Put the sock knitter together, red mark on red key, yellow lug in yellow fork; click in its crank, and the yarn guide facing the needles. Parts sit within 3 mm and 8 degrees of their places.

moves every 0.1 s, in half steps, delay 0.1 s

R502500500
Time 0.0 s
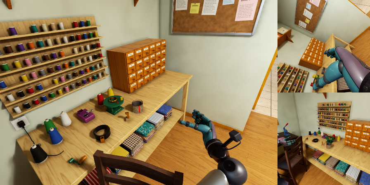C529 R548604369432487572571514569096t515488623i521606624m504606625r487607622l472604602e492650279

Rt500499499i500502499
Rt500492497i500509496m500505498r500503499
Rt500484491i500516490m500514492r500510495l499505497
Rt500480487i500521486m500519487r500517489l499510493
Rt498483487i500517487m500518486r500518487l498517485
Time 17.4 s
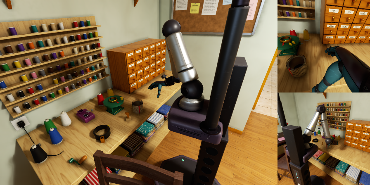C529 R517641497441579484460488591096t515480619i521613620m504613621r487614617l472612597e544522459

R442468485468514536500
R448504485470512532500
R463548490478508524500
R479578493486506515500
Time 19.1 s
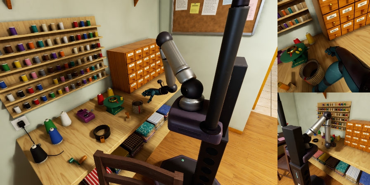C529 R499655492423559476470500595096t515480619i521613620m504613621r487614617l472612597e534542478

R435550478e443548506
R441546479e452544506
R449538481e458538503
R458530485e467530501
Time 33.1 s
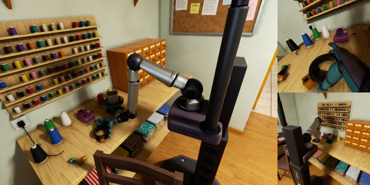C529 R425670423443555439423489563096t502486620i526641600m504611626r486607622l466617593e491562447

Rt502530504m500479502r499475503
Rt500527504
Rt499528504r501476503
R502500500t498529504m501482502r501478503
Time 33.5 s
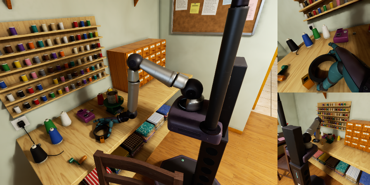C529 R425670423442555439423488563096t505489620i526641600m503609626r485605622l466617593e491562447

Rt497530503r501479503
Rt496531503
hold
hold
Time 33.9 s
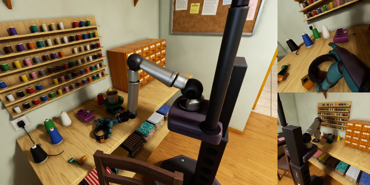C529 R425670423442554439423489563096t503488620i526641600m504609626r485604622l466617593e491562447

R502480500
R502458502498502500500
R503424507498504500500
R505396515500508502500
R508374528500512500500
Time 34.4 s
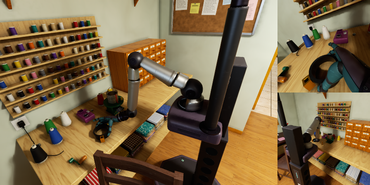C529 R425664423442554440424489564096t502489620i526641600m503608626r484604622l466617593e494554446

R512364539500518500500e577382474
R512358550500524500500
R515358554500526500500
R514358556500528500500
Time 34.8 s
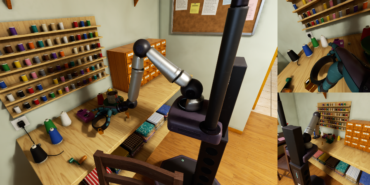C529 R426641430435555447432489572096t500489619i526641600m503607626r484604623l466617593e507536442

R515360561500528500500
R517374573500532500500
R521392591500536502500
R523422611500540502500
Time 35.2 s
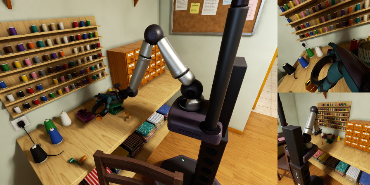C529 R427624440429555456442489581096t500489619i526641600m503607626r484604623l466617593e523522436

R525450628500544500500
R528478637500546500500
R527494641500548500500
R528504637500548500500
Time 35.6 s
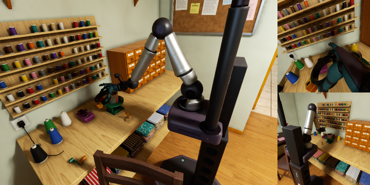C529 R430616459421555474462489592096t500489619i526641600m503607626r484604623l466617593e527519435

R526504633500550500500
R525500620500550500500
R522496605500548500500
R518498588500542500500
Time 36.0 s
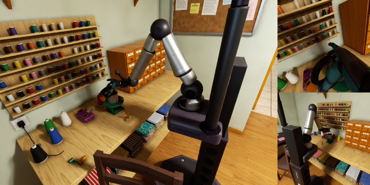C529 R434617482416555498490489599096t500489619i526641600m503607626r484604623l466617593e524521435

R515506571500536500500
R510520549500526500500e462522494
R508528528e464524498
R505524513
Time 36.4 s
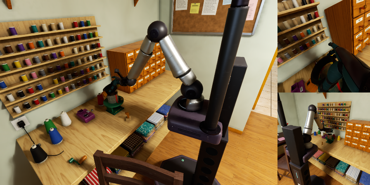C529 R435619492417555511506489599096t500489619i526641600m503607626r484603623l466617593e519523434

hold
hold
hold
hold
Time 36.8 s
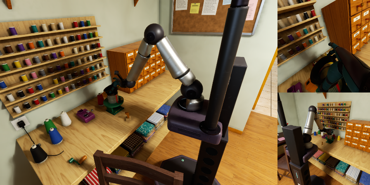C529 R435622493417555512507489599096t500489620i526641600m503607626r484603623l466617593e517525434

R508498502500500508500
R512498503500500518500
R516500503498500526500
R516500501498498530500
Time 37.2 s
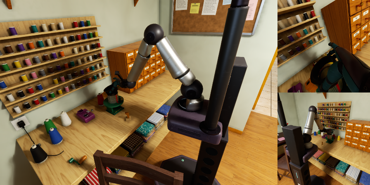C529 R436622493415551512508489599096t500489620i526641600m503607626r484603623l466617593e517526436

R516500501499498533500
R516500499499496533500
R515502499499496531500
R514502501500498529500
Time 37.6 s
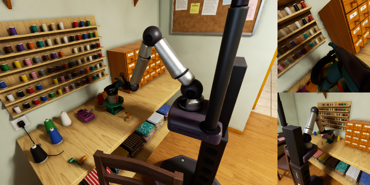C529 R438622493407535511508491599096t500489619i526641600m503607626r484604623l466617593e514529441

R510500500499498522500
hold
hold
hold
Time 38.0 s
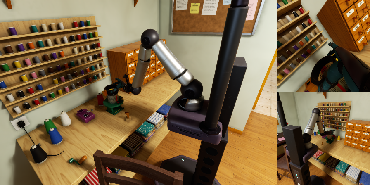C529 R439622493404526510508492599096t500489619i526641600m503607626r484604623l466617593e513532444

hold
hold
R502502500501500506500
R502508498502500511500
R502520498
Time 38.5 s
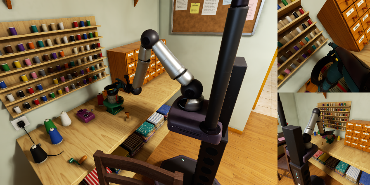C529 R439622493403524510508492599096t500489619i526641600m503607626r484604623l466617593e512533445

R502534498
R502546498
R502556498498500500500
R502560500498500498500
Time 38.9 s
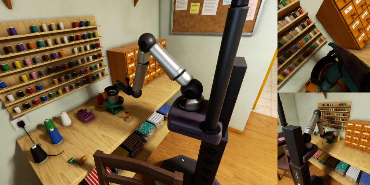C529 R439628493403522510508492599096t500489619i526641600m503607626r484604623l466617593e507538448

R502562500499500496500
R502558500
R502552498499500496500
R502544498499500496500
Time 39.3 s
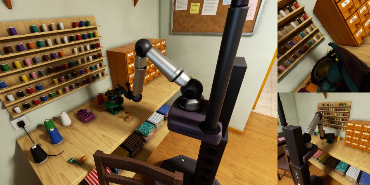C529 R438638493403524510508492599096t500489619i526641600m503607626r484604623l466617593e502546450

R502536498499500494500
R502528500
R502520500
R502512500
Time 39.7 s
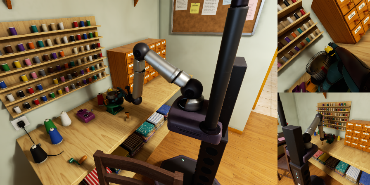C529 R438643493404526510508492599096t500489619i526641600m503607626r484604623l466617593e500549451

hold
hold
hold
Rt497490497m500515497r498515495
Rm500520494r496521491
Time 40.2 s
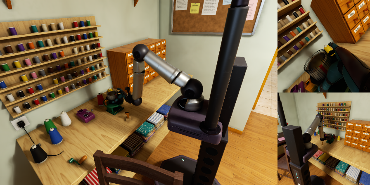C529 R438644493404526510508492599096t500489620i526641600m504607626r484604623l466617593e499550452

Rm499523491r496522490l499502498
R502500500m500509496r498512494l498505494
Rm500497502r501498502l498505494
Rm500492504r503493504l499501498
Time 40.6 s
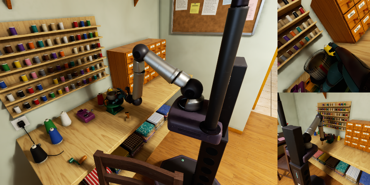C529 R438644493404526510508492599096t497480617i526641600m503628619r480626613l465619591e499550452

Rm500493503r504493504l500499500
Rr504497501l500499501
Rm501499500l500502498
Rl498506494
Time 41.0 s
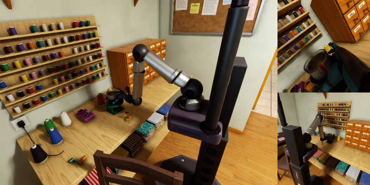C529 R438644493404526510508492599096t497479617i526641600m503620623r485618618l465617593e499550452

hold
Rl500501498
Rl501498502
Rl501497503
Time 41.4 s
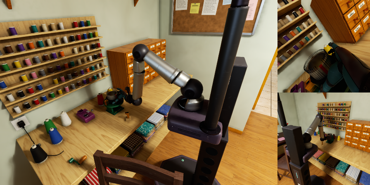C529 R438644493404526510508492599096t497479617i526641600m504620623r486618617l465619591e499550452

R504496499r501500500
R509486498l499502497
R517470498l498506494
R528446494
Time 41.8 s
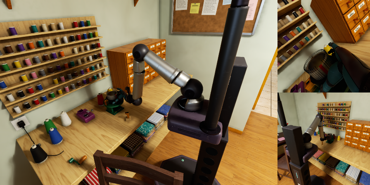C529 R439644493404526510508492599096t497479617i526641600m504620623r486618617l466617593e500549451

R538426494l499503496
R545414491l500498502e554422469
R547412492l501497503e559420466
R543418491e559428466
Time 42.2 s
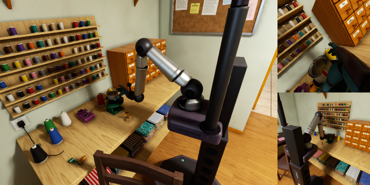C529 R445631491404526510508492599096t497479617i526641600m504620623r486618617l465617592e508538448

R536430494e555438473
R526452495
hold
hold
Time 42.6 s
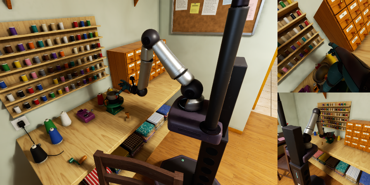C529 R449623491404526510508492599096t497479617i526641600m504620623r486618617l466616594e515530444

hold
hold
Ri500500501
Rt502500500i499495505m500499500r500498501
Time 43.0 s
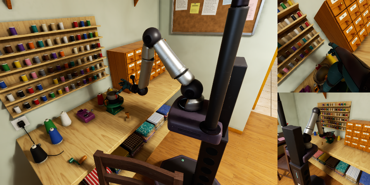C529 R449622491404526510508492599096t497479616i526641600m504620623r486618617l466616594e515529444

Rt507503503i499485514m501495501r500476505l501494504
Rt513506505i498474519m501491502r502438491l506460512
Rt515508506i498473517m502489502r503429465l512430493
Ri498479511m501491501r503450447l511433464
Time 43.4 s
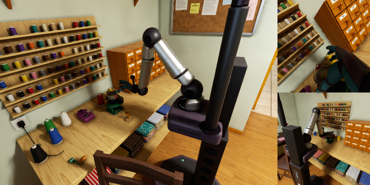C529 R449622491404526510508492599096t512485622i524613621m506610625r489548598l477559600e515529444

Rt506504502m501495501r501482460l504463457
Rr501497480l501492471
Rl501500492
Rl501500498
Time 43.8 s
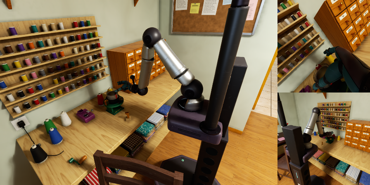C529 R449622491404526510508492599096t515488623i523606624m506607625r490540568l478539562e515530444

Rr500500498l501500498
hold
R498498489501498496500t500516502i500483502m500488500l500501498
R488498469500494490500
R473498443500488482500t500514501m500489500
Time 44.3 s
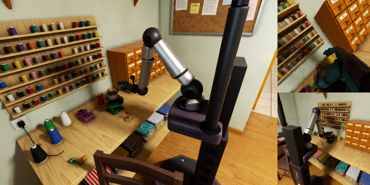C529 R449622489404528509507492599081t515500625i523593626m506598626r490540566l478539560e515529443

R461500418500482473500t500509500i500490500m500488500
R449498397499478465500t500509500i500491500m500488500
R444498383500476461500t500511500i500491500m500488500
R439496376500476461500t500510500i500491500m500488500
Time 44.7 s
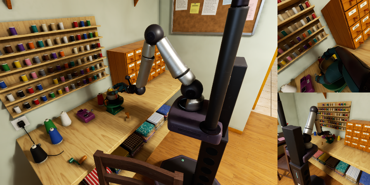C529 R441623473411545498494492599054t515513625i523580626m506582626r490540566l478539560e519524435

R438494372500476463500i500495500m500495500
R438490370499478465500t500502499i500496499m500495499
R438486370501478467500t500499499m500499499
R438486370503480468500t500506499i500495499m500495499r500500499l501500499
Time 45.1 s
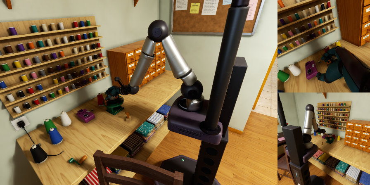C529 R433623455420559490483494598044t516517624i523575625m506577625r490540566l478539560e522520425

R436486369504480470500t499500500i501500500m500500501r500501500
R436488369504480472500t500509499i500496500m500496500r500500499
R437492368504480472500t500498500i500502500m500501500r500500501
R439498368506480473500
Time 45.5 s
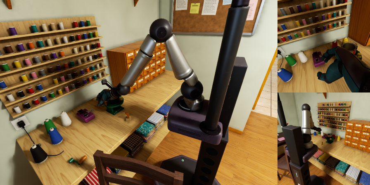C529 R423622435432571484472495596036t515522624i523572625m506574625r490540565l479539559e522520414

R439504368506480473500
R438514370508482473500
R440526372508482471500
R442544379510480472500
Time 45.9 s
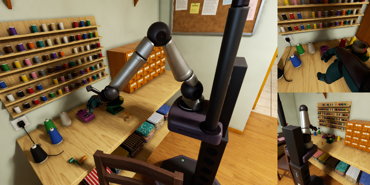C529 R413624415444581481462496592042t515518624i523575625m506576625r490540566l479539559e517523407

R447560386510480472500
R451576395510480472500
R454590402512482474500
R456598409512482474500e419590470
